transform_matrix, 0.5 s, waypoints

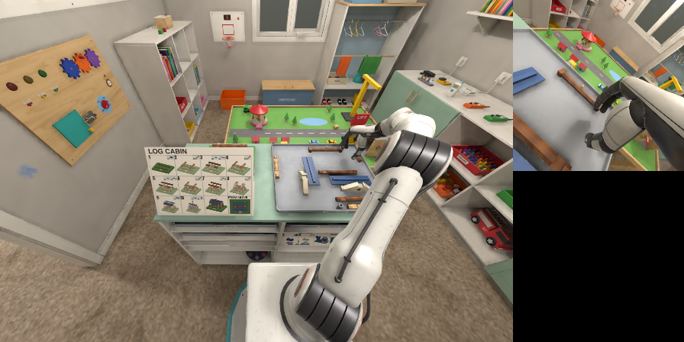R 722 -348 75, -1 2 -100, 98 21 0, 64, tips 22 24 177, 34 108 178, 9 109 178, -14 57 94, -30 55 85. Base. Head 0 48. Camera 21 155 692, 67 0 -74, 0 -100 0
matrix: -0.208 0.978 -0.007 0.722 0.978 0.208 0.016 -0.348 0.017 -0.004 -1.000 0.075; gripper: 0.064; thumb: 0.022 0.024 0.177; index: 0.034 0.108 0.178; middle: 0.009 0.109 0.178; ring: -0.014 0.057 0.094; little: -0.030 0.055 0.085
base: 0.000 0.000 0.000
head: 0.001 0.837

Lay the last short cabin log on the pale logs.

matrix: 0.021 1.000 -0.004 0.729 1.000 -0.021 0.002 -0.426 0.002 -0.004 -1.000 0.071; gripper: 0.063
head: -0.001 0.836
